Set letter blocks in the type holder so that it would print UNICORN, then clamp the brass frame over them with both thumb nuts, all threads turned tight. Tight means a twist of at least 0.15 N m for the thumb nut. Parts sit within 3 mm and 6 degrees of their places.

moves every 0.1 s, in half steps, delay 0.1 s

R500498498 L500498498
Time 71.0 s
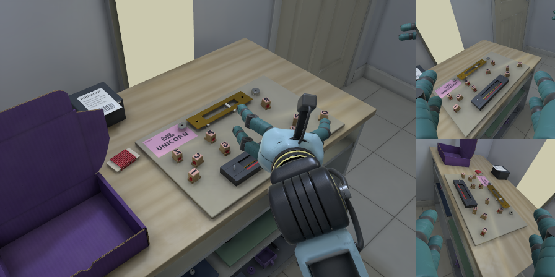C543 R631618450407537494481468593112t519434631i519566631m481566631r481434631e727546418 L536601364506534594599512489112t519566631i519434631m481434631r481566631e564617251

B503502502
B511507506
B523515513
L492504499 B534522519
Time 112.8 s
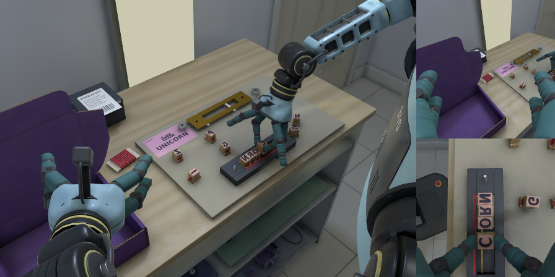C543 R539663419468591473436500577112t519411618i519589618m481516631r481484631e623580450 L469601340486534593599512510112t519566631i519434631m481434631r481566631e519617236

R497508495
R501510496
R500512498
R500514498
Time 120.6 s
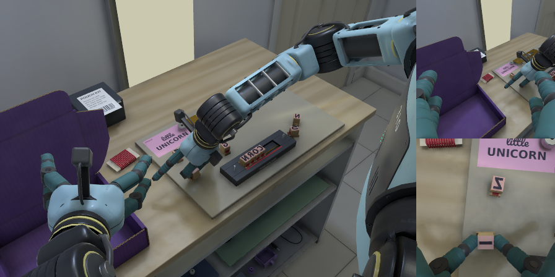C543 R497666406471591529570500571112t519411618i519589618m481516631r481484631e573606437 L469601340486534593599512510112t519566631i519434631m481434631r481566631e519617236

R517450507500486500500
R540468515500462500500
R565484525500440500500
R590494534500416500500
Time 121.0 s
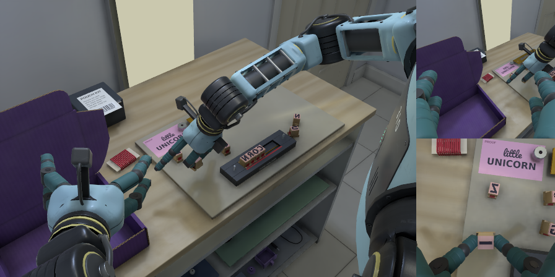C543 R500658407468591525562500579112t519411618i519589618m481516631r481484631e580601443 L468601340486534593599512510112t519566631i519434631m481434631r481566631e519617236

R605498539500404500500
R615500540500396500500
R619500541500392500500
R621500541500392500500
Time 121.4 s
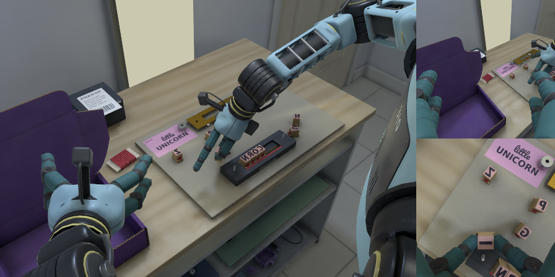C543 R516658413460591506514500599112t519411618i519589618m481516631r481484631e604591451 L469601340486534593599512510112t519566631i519434631m481434631r481566631e519617236

R619500541500392500500
R613498540500400502500
R601498538498410502500
R576500527498432502500
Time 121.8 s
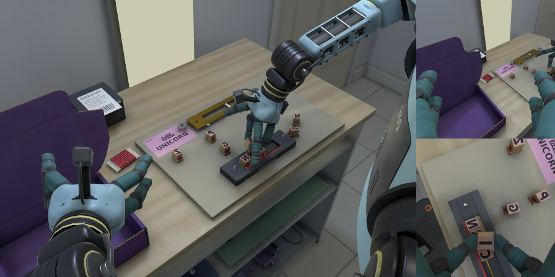C543 R532658418462591486463499593112t519411618i519589618m481516631r481484631e621581450 L469601340486534593599512510112t519566631i519434631m481434631r481566631e519617236

R550502519498456500500
R525512508500476500500
R511522504
R506528501
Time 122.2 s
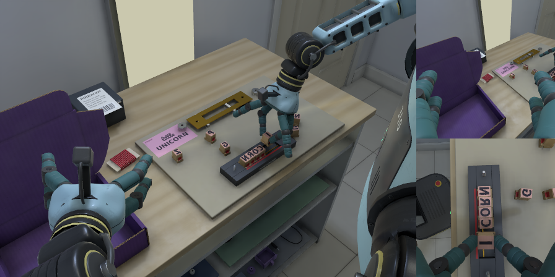C543 R542658422467591474437499578112t519411618i519589618m481516631r481484631e628576448 L469601340486534593599512510112t519566631i519434631m481434631r481566631e519617236

R502526500
R502518498
hold
hold
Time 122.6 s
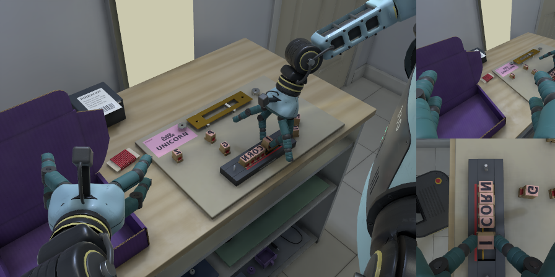C543 R543663422468591474436499577112t519411618i519589618m481516631r481484631e627577449 L469601340486534593599512510112t519566631i519434631m481434631r481566631e519617236

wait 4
R500498498
hold
hold
hold
R500500498
R496502497500500498500
R495504495
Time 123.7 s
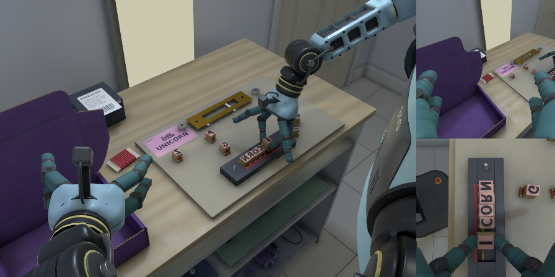C543 R542663422468591474436499577112t519411618i519589618m481516631r481484631e627578449 L469601340486534593599512510112t519566631i519434631m481434631r481566631e519617236

R493504495500498498500
R495506495
R498508498
R500510498
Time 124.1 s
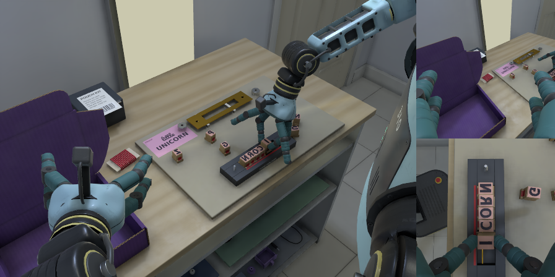C543 R541664421469591474435500576112t519411618i519589618m481516631r481484631e625579449 L469601340486534593599512510112t519566631i519434631m481434631r481566631e519617236

R500512498
R499514496
hold
R500508498
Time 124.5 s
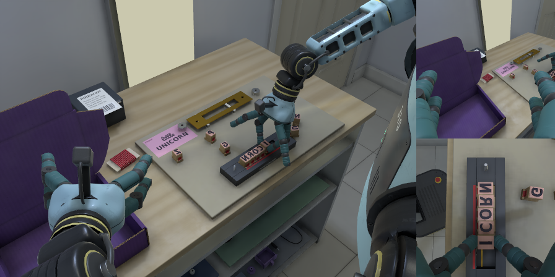C543 R541666421469591474435500576112t519411618i519589618m481516631r481484631e624580449 L469601340486534593599512510112t519566631i519434631m481434631r481566631e519617236

hold
hold
hold
hold
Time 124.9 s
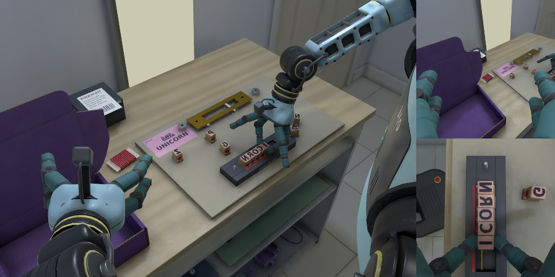C543 R541667421469591474435500576112t519411618i519589618m481516631r481484631e624580450 L469601340486534593599512510112t519566631i519434631m481434631r481566631e519617236

Rm500508500r500492500
Rm500507499r500493499
hold
Rm500505500r500495500
Rm500502501r500498501
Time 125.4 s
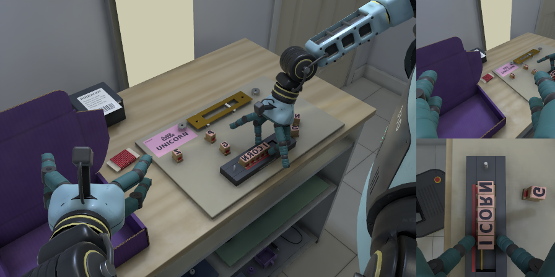C543 R541667421469591474435500576112t519411618i519589618m481522630r481478630e624580450 L469601340486534593599512510112t519566631i519434631m481434631r481566631e519617236

Rm500500501r500500501
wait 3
R502490498
R504482503500504500500
R514470515500514498500
R527466533500528498500
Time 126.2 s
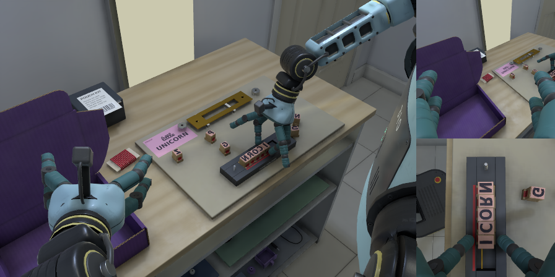C543 R541665421469591474436500577112t519411618i519589618m481523631r481477631e625579449 L469601340486534593599512510112t519566631i519434631m481434631r481566631e519617236

R548472561500548498500
R566484587502566498500
R581492607503580496500e578446461
R588498615503588496500
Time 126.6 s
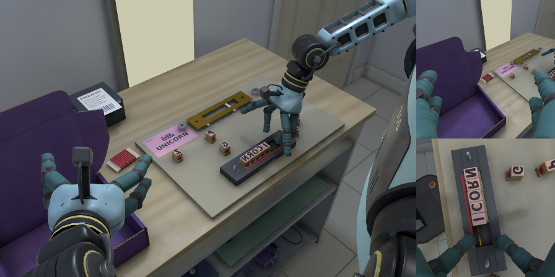C543 R547662429465592481453500588112t519411618i519589618m481523631r481477631e632573447 L469601340486534593599512510112t519566631i519434631m481434631r481566631e519617236

R587500617501588496500
R585502608501584496500
R570502587501568496500
R550502561500548498500
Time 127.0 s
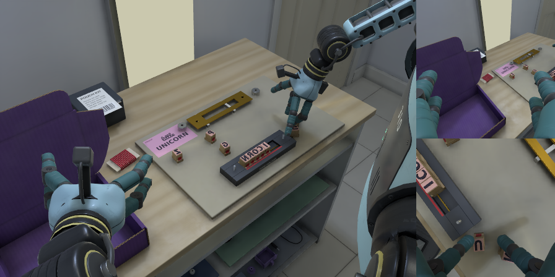C543 R560662448463593499499501600112t519411618i519589618m481523631r481477631e642566440 L469601340486534593599512510112t519566631i519434631m481434631r481566631e519617236

R530502536502528498500
hold
hold
hold
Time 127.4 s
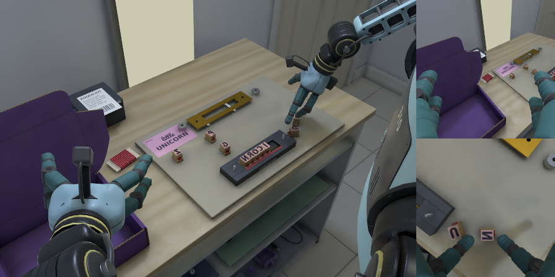C543 R567662456464593507521500598112t519411618i519589618m481523631r481477631e645563438 L469601340486534593599512510112t519566631i519434631m481434631r481566631e519617236

hold
R500508498
R500518498
R500530500
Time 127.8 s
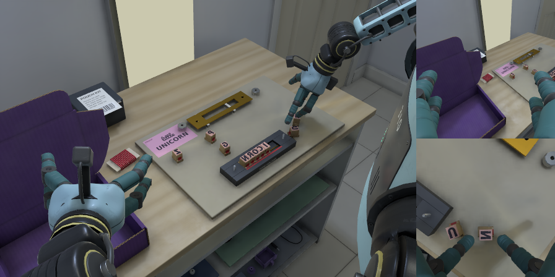C543 R567663457465593508521500598112t519411618i519589618m481523631r481477631e645564438 L469601340486534593599512510112t519566631i519434631m481434631r481566631e519617236

R500536500500498500500
R500534500
R500528498
hold
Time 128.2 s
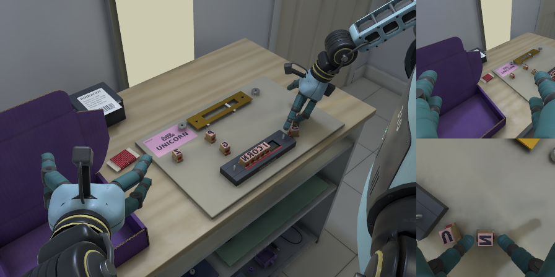C543 R567668457465593508521500598112t519411618i519589618m481523631r481477631e642566440 L469601340486534593599512510112t519566631i519434631m481434631r481566631e519617236

hold
hold
hold
Rm500492500r500508500
Rm500488498r500512498
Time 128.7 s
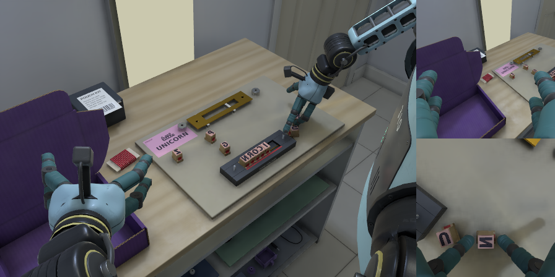C543 R567670457465593508520500598112t519411618i519589618m481523631r481477631e641567441 L469601340486534593599512510112t519566631i519434631m481434631r481566631e519617236

Rm500488497r500512497
Rm500488496r500513496
Rm500486495r500514495
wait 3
Rr500513495
hold
hold
R502490498
R500478498500502502500
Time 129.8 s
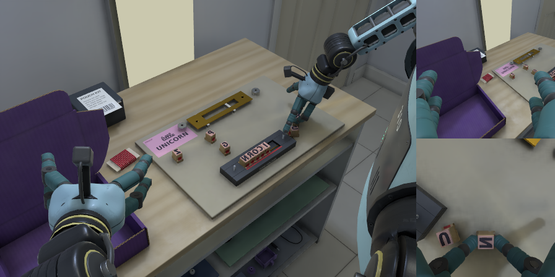C543 R567670457465593508520500598112t519411618i519589618m481516630r481484631e641567441 L469601340486534593599512510112t519566631i519434631m481434631r481566631e519617236

R499456496500510502500
R493442491500522500500e528486478
R487440482500544500500
R480450474500568500500
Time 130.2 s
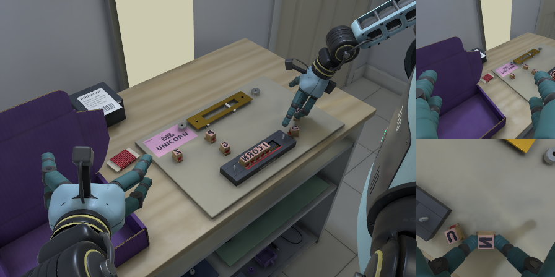C543 R566663456465593510527500596112t519411618i519589618m481516630r481484631e644565439 L469601340486534593599512510112t519566631i519434631m481434631r481566631e519617236

R475468467500588500500
R472482465500600500500
R472492463500604500500
R472496461502606502500
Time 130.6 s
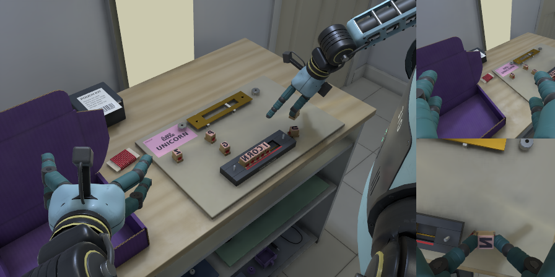C543 R562658451474593524567500574112t519411618i519589618m481516630r481484631e644567439 L469601340486534593599512510112t519566631i519434631m481434631r481566631e519617236

R473498459502608502500
R473498457502608500500
R475498455500608500500
R476498453500608500500
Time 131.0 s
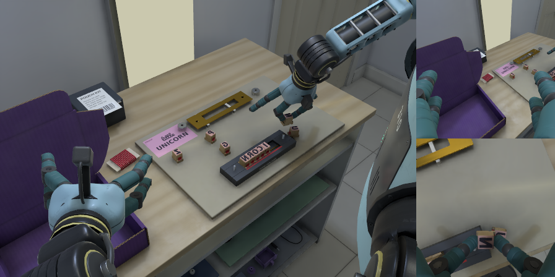C543 R558658445491593535597500524112t519411618i519589618m481516630r481484631e632575447 L469601340486534593599512510112t519566631i519434631m481434631r481566631e519617236

R476498451500608500500e388538527
R476498449500608500500e393538518
R477498447500606498500e397534510
R477502447500602498500e412532505
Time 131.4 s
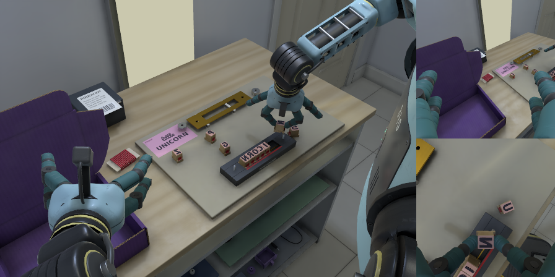C543 R555658438512593534594501466112t519411618i519589618m481516630r481484631e615581452 L469601340486534593599512510112t519566631i519434631m481434631r481566631e519617236

R479512456500586498500
R484522465500566500500
R492526478500542500500
R496524487
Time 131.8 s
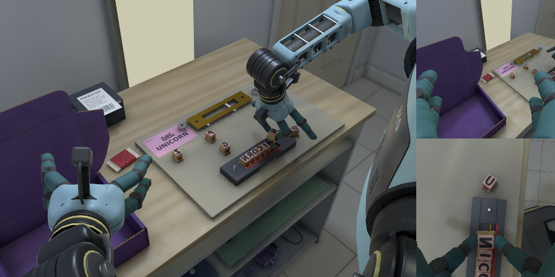C543 R552660431527593525569500428112t519411618i519589618m481516630r481484631e602586452 L469601340486534593599512510112t519566631i519434631m481434631r481566631e519617236

R501516496
hold
hold
hold
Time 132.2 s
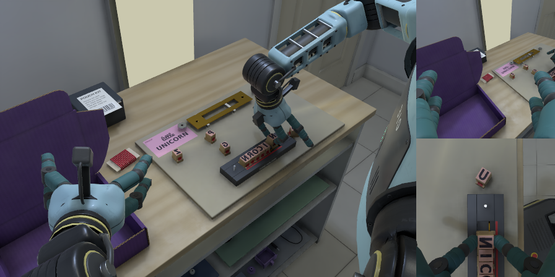C543 R551663430528593523564500423112t519411618i519589618m481516630r481484631e600588452 L469601340486534593599512510112t519566631i519434631m481434631r481566631e519617236

hold
R500500498
R497502495
R495504495
R497508495
R499510496
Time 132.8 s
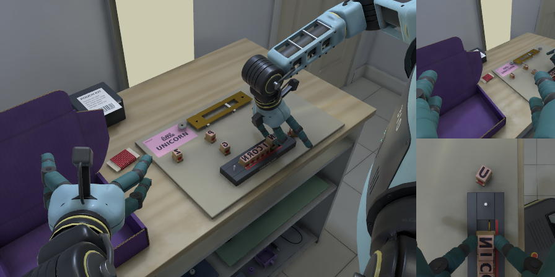C543 R551663429528593523564500424112t519411618i519589618m481516630r481484631e600588452 L469601340486534593599512510112t519566631i519434631m481434631r481566631e519617236

R500512498
R500512498
R500512498
R499512496
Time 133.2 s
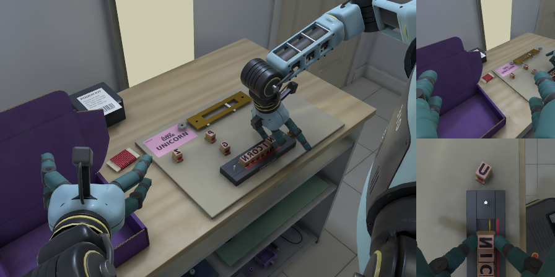C543 R551665429528593523564500424112t519411618i519589618m481516630r481484631e599589451 L469601340486534593599512510112t519566631i519434631m481434631r481566631e519617236

hold
R500506498
hold
hold
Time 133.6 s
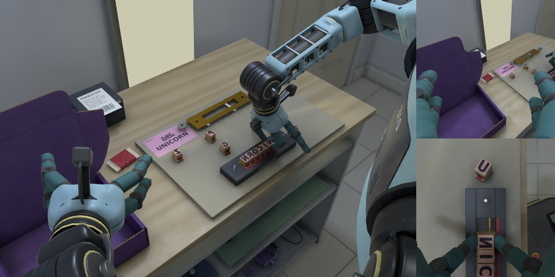C543 R550667429528593523564500424112t519411618i519589618m481516630r481484631e598590451 L469601340486534593599512510112t519566631i519434631m481434631r481566631e519617236

hold
Rm500506500r500493500
Rm500508500r500492500
Rm500507499r500493499
Rm500507500r500494500
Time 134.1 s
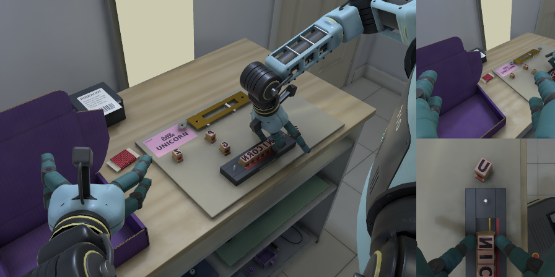C543 R550667429528593523564500424112t519411618i519589618m481522630r481478630e598590451 L469601340486534593599512510112t519566631i519434631m481434631r481566631e519617236

Rm500502500r500499500
Rm500500501
Rm500498501
Rr500501501
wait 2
Rm500498500r500502500
hold
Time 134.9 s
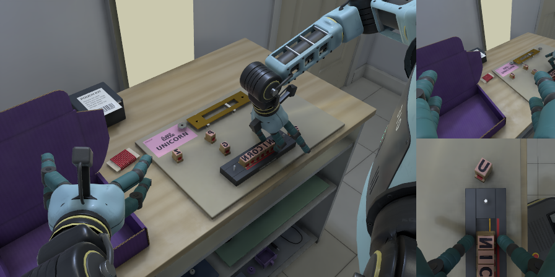C543 R550667429528593523564500424112t519411618i519589618m481522631r481478631e598590451 L469601340486534593599512510112t519566631i519434631m481434631r481566631e519617236

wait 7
R502490500
R504480501500496500500
R510470510500484500500
R519468520500468500500
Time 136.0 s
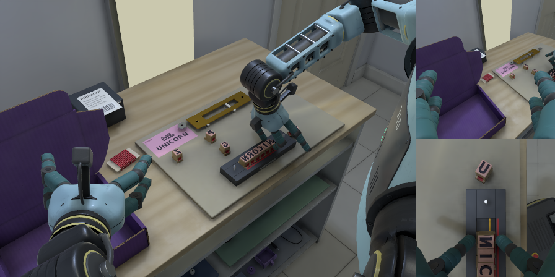C543 R550665429527593523565500424112t519411618i519589618m481521631r481479631e599590451 L469601340486534593599512510112t519566631i519434631m481434631r481566631e519617236

R535474534500446502500
R545484546500426502500
R553492556500412500500
R557498559500404500500
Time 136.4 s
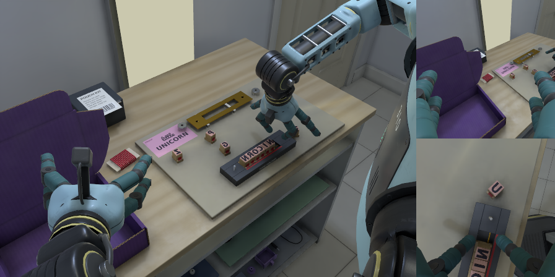C543 R555662435518594530585500447112t519411618i519589618m481521631r481479631e607586452 L469601340486534593599512510112t519566631i519434631m481434631r481566631e519617236

R557500559500404500500
R554502552502410500500
R543502542502426500500
R532502528502446500500
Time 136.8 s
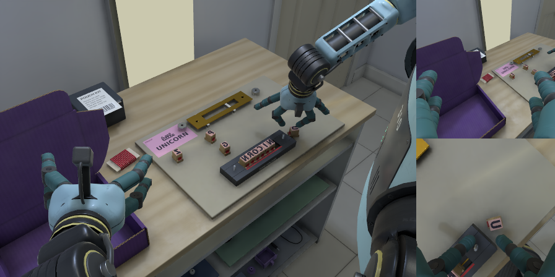C543 R563662444501594535600500495112t519411618i519589618m481521631r481479631e625578449 L469601340486534593599512510112t519566631i519434631m481434631r481566631e519617236

R518502515500468500500
hold
hold
R502498500
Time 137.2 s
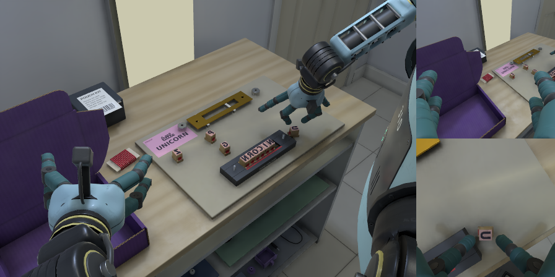C543 R566662447495594535599500514112t519411618i519589618m481521631r481479631e633574446 L469601340486534593599512510112t519566631i519434631m481434631r481566631e519617236

hold
hold
R500508500
R500518500502502500500
R500530498
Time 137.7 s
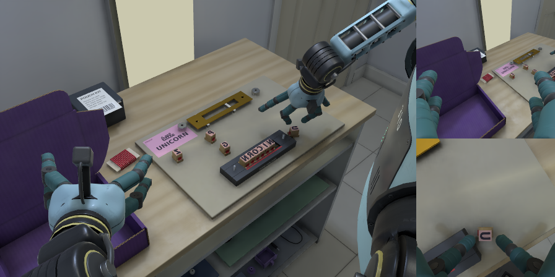C543 R566663447495594535599500514112t519411618i519589618m481521631r481479631e633574446 L469601340486534593599512510112t519566631i519434631m481434631r481566631e519617236

R500536498
R502534498
R502528498
hold
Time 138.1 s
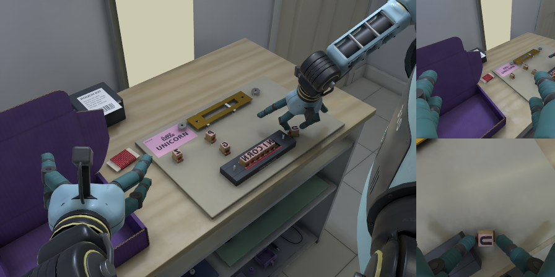C543 R566668447495593536599500513112t519411618i519589618m481521631r481479631e631576447 L469601340486534593599512510112t519566631i519434631m481434631r481566631e519617236

R502508498
hold
hold
hold
Rm500492500r500508500
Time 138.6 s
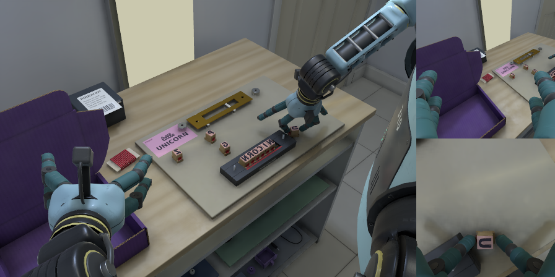C543 R566670447495593536599500513112t519411618i519589618m481521631r481479631e630577448 L469601340486534593599512510112t519566631i519434631m481434631r481566631e519617236

Rm500488497r500512497
Rm500488497r500512497
Rm500486495r500514495
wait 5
R500490498
R500478498500498500500
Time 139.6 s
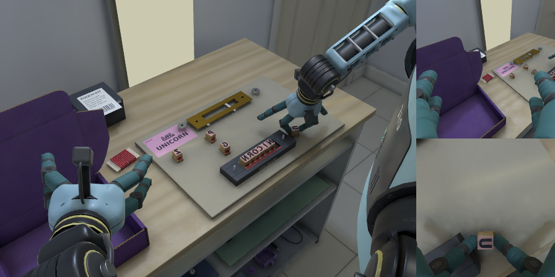C543 R566670447495593536599500513112t519411618i519589618m481516631r481484631e630577448 L469601340486534593599512510112t519566631i519434631m481434631r481566631e519617236

R498458498500492500500
R495444495500480500500
R488442490500460500500
R479450482500438500500e538478482
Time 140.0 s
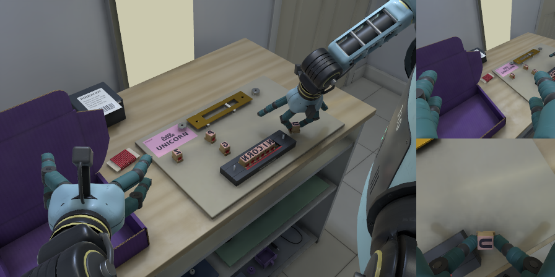C543 R566665447494593535599500517112t519411618i519589618m481516631r481484631e632574447 L469601340486534593599512510112t519566631i519434631m481434631r481566631e519617236

R474466477500418500500e534484481
R470482474500406500500e529488483
R468492472502400500500
R469498470500396500500
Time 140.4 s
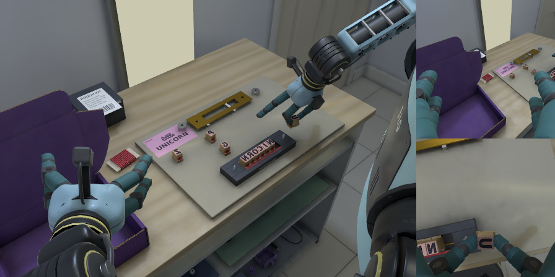C543 R561658443479594529581500559112t519411618i519589618m481516631r481484631e638571443 L469601340486534593599512510112t519566631i519434631m481434631r481566631e519617236

R471498469500396500500
R471498467500396502500
R473498467500396502500
R473498467500396502500
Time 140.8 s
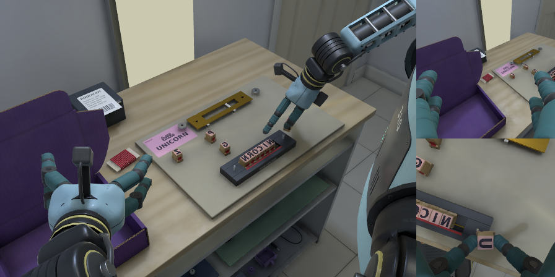C543 R556658439468594515543500590112t519411618i519589618m481516631r481484631e639570443 L469601340486534593599512510112t519566631i519434631m481434631r481566631e519617236

R475498467500396502500
R477498468500398502500
R480500466500398502500
R481502468500402502500
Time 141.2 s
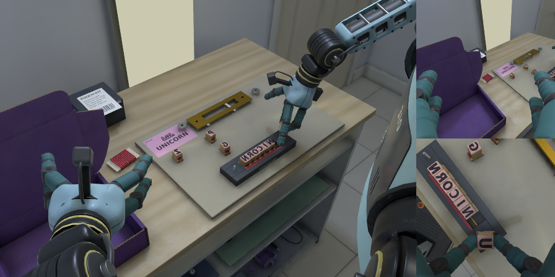C543 R552658433465594495487500599112t519411618i519589618m481516631r481484631e638570444 L469601340486534593599512510112t519566631i519434631m481434631r481566631e519617236

R484512473500418500500
R489522480500436500500
R494526487500460500500
R499524492
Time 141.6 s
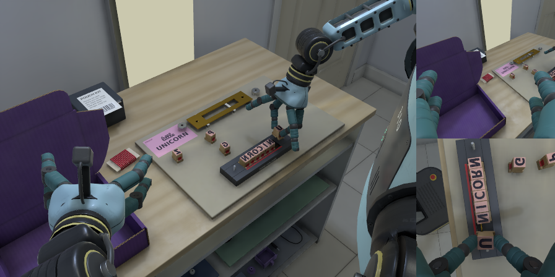C543 R549660428472593479440500580112t519411618i519589618m481516631r481484631e632574447 L469601340486534593599512510112t519566631i519434631m481434631r481566631e519617236

R501516496
hold
hold
hold
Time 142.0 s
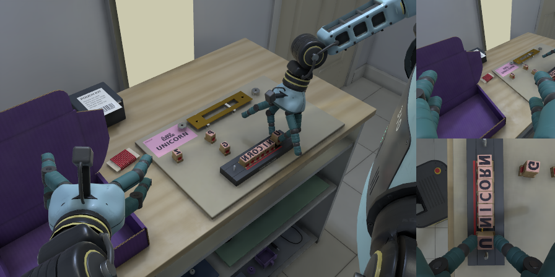C543 R549663428473593477436500577112t519411618i519589618m481516631r481484631e630575447 L469601340486534593599512510112t519566631i519434631m481434631r481566631e519617236

hold
R500500498
R497500495
R495502493
R495504493
R499508496
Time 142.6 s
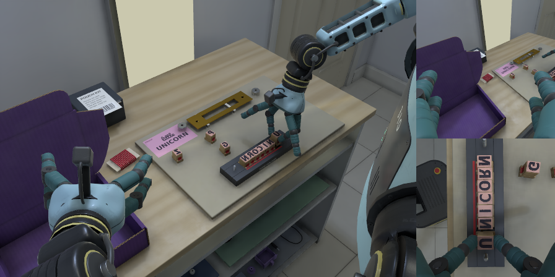C543 R548663427473593477436500577112t519411618i519589618m481516631r481484631e630575448 L469601340486534593599512510112t519566631i519434631m481434631r481566631e519617236

R500510498
R500510498
R500510498
R500512498
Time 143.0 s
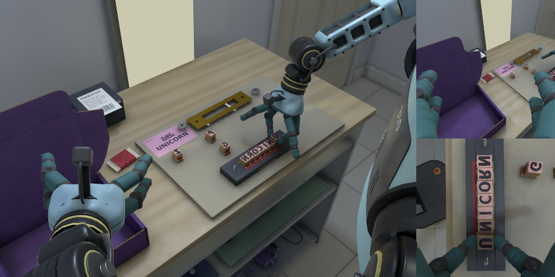C543 R548665427473593477436500577112t519411618i519589618m481516631r481484631e629576448 L469601340486534593599512510112t519566631i519434631m481434631r481566631e519617236

R500512498
R500510498
hold
hold
